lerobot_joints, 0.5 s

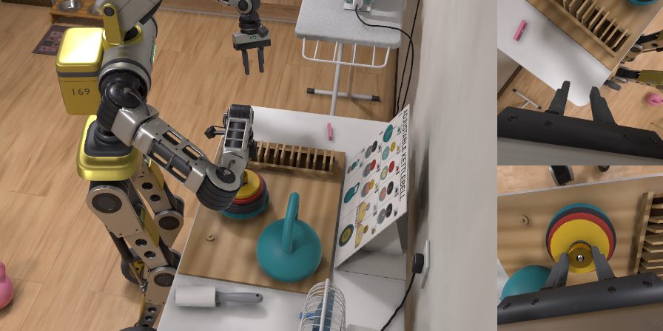R joints 66 38 -90 119 -113 87 -92, 330 -107 875, -1 0 -100, 9 100 0, 39. L joints 52 79 -62 113 96 -68 -48, 384 297 941, 9 -36 -93, -97 -23 0, 36. Torso joints 457. Base. Camera 307 -1465 2204, 2 72 -69, 100 -3 0
{"right_j1.pos": 66.1, "right_j2.pos": 37.7, "right_j3.pos": -90.4, "right_j4.pos": 119.3, "right_j5.pos": -113.3, "right_j6.pos": 86.6, "right_j7.pos": -92.2, "right_grip.pos": 36, "left_j1.pos": 51.9, "left_j2.pos": 78.6, "left_j3.pos": -62.3, "left_j4.pos": 112.7, "left_j5.pos": 95.5, "left_j6.pos": -68.5, "left_j7.pos": -47.8, "left_grip.pos": 33, "t1.pos": 456.5, "forward.pos": 0.0, "left.pos": 0.0, "turn_left.pos": 0.0}

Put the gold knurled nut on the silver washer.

{"right_j1.pos": 58.3, "right_j2.pos": 37.1, "right_j3.pos": -81.9, "right_j4.pos": 119.1, "right_j5.pos": -117.3, "right_j6.pos": 92.5, "right_j7.pos": -26.3, "right_grip.pos": 27, "left_j1.pos": 51.9, "left_j2.pos": 78.6, "left_j3.pos": -62.3, "left_j4.pos": 112.7, "left_j5.pos": 95.5, "left_j6.pos": -68.5, "left_j7.pos": -47.7, "left_grip.pos": 33, "t1.pos": 456.5, "forward.pos": -0.1, "left.pos": 0.0, "turn_left.pos": 0.0}
